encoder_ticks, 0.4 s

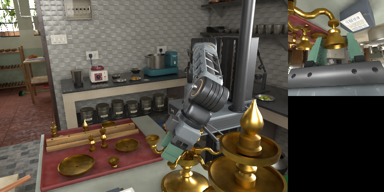R joints -57 57 51 -32 74 -88, 475 468 197, 45 -26 -86, 43 90 -5, 43. Torso joints 569. Base. Camera 727 946 528, -34 -89 -31, -93 37 -3
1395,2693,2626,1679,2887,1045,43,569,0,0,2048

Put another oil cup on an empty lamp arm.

1395,2701,2619,1682,2893,1040,33,569,0,0,2048
